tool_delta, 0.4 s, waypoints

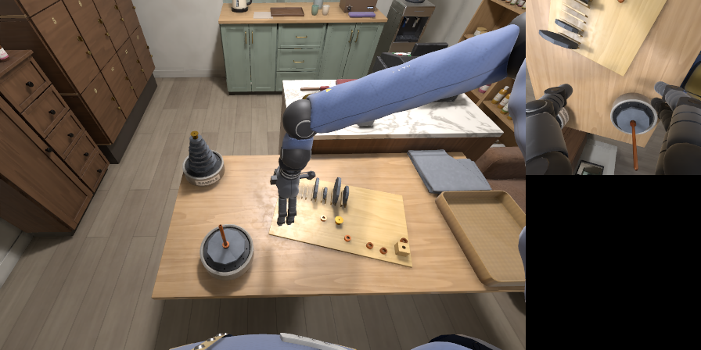R 59 692 466, -8 99 14, 14 15 -98, 139, tips 0 -82 177, 15 79 178, -15 80 178. Base. Head 0 50. Camera 1731, 0 77 64, 100 0 0

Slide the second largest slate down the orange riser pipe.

R655454530513494515499t500501500i500500500m500499499 B500500500
